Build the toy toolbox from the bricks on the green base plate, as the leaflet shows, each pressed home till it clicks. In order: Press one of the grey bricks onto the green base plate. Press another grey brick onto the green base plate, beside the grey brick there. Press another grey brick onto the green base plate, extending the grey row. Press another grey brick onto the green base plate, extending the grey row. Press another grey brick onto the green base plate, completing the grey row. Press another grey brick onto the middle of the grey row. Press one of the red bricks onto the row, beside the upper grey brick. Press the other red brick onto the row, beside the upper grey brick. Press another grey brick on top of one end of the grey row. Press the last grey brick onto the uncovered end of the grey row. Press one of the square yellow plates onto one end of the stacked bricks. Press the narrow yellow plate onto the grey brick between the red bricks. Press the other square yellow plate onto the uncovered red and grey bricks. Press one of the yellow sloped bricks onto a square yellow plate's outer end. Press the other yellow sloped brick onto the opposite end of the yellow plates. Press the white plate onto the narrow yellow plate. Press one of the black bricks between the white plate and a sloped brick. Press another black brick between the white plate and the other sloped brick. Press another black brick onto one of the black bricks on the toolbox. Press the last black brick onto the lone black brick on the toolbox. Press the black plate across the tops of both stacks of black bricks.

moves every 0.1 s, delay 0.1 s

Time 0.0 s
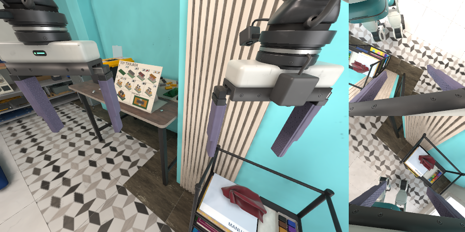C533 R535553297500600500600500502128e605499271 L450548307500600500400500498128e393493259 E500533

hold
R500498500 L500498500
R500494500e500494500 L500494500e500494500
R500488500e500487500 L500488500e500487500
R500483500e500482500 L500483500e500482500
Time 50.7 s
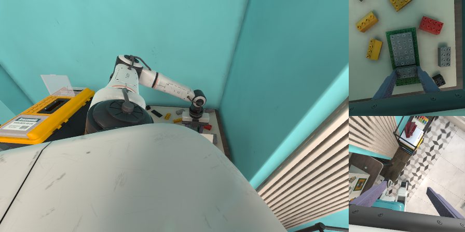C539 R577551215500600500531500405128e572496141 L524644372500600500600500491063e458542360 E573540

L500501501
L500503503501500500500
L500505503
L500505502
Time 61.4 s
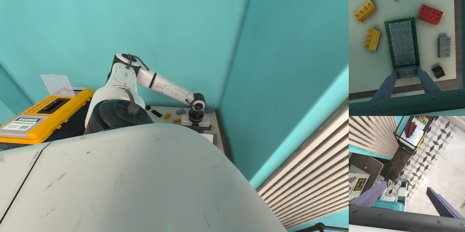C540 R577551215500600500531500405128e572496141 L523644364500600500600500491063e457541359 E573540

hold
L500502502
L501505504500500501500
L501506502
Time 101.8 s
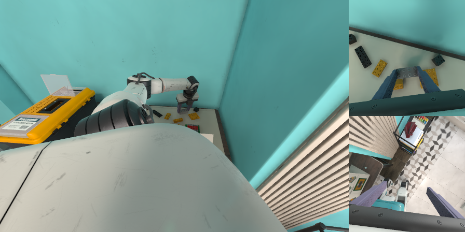C539 R577550215500600500531500405128e572496141 L514637425490593534596500528063e461551359 E573540

L523490445499520500500
L522498445499520500500
L517507459499516500500
L510513477499510499500
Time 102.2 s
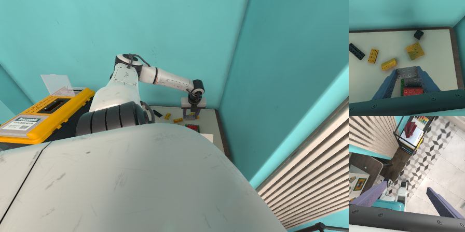C539 R577550215500600500531500405128e572496141 L524633402500594535600501498063e458539360 E573540

L505512490499505499500
L502505497499502500500
hold
hold
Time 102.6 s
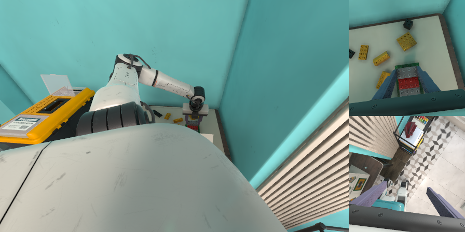C539 R577550215500600500531500405128e572496141 L526637398503594534600500491063e458541360 E573540

L500502499
L500504499
L500505499
L500505500501500500500
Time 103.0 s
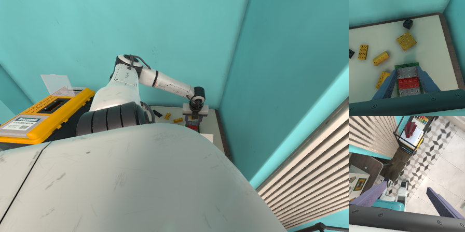C539 R577550215500600500531500405128e572496141 L526638398503594534600500491063e458542360 E573540

L500506500
L500508500
L500512501
L500515501
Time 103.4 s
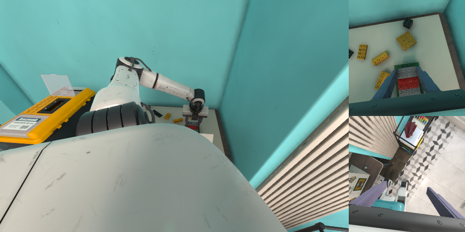C539 R577550215500600500531500405128e573496142 L526640398503593535600500491063e459544360 E573540

L500516501
hold
hold
L500507500499500500510
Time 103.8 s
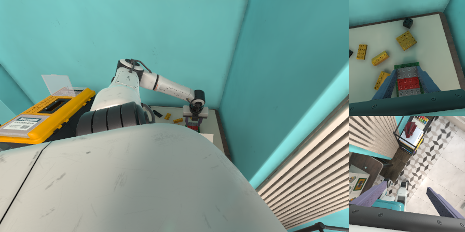C539 R577551215500600501531501405128e573496142 L526640398503593536600500491063e459545360 E573540

L500502500499500500515
L500500500
hold
hold
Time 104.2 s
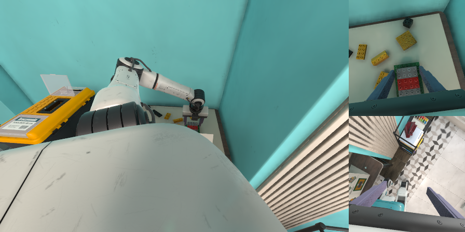C540 R577550215500600500531500405128e572496141 L526640397503594535600500491078e458543359 E573540

L501498500
L500487500
L497477499499500500500
L481476496497496500500
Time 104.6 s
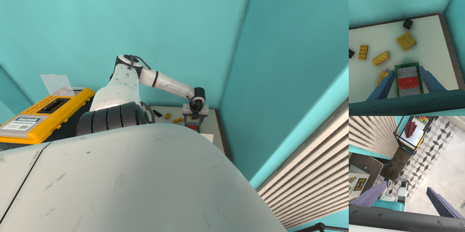C540 R577550215500600500531500405128e572496141 L526636397503594535600500491078e458541359 E573540

L462482491495492500500e494443492
L451490489494490500500
L448497488494489500500
L447502488493489500500
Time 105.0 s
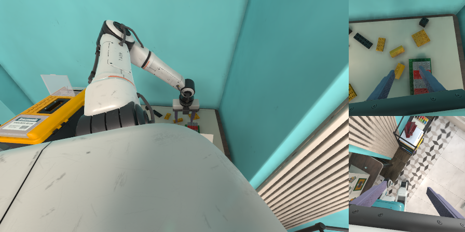C539 R577550215500600500531500405128e572496141 L506630393499596527600500506078e455514354 E573540

L448504488493489500500
L448505488493489500500
L448506488493489500500
L449507488494489499500
